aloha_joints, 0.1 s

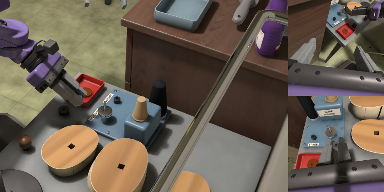R joints 122 9 52 117 25 62 99, 505 52 81, 74 27 -62, 34 -94 0, 16. L joints 128 138 66 143 86 81 -50, 351 322 158, 58 -59 -56, -64 -76 14, 94. Torso joints 605. Camera 1088 -497 838, -42 59 -68, 78 62 6
[2.231, 2.417, 1.152, 2.503, 1.494, 1.407, -0.881, 1.00, 2.126, 0.151, 0.911, 2.047, 0.428, 1.089, 1.733, 0.17, 0.605]

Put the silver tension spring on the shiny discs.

[2.232, 2.414, 1.151, 2.501, 1.493, 1.406, -0.878, 1.00, 2.142, 0.205, 0.949, 1.950, 0.569, 0.881, 1.562, 0.01, 0.605]
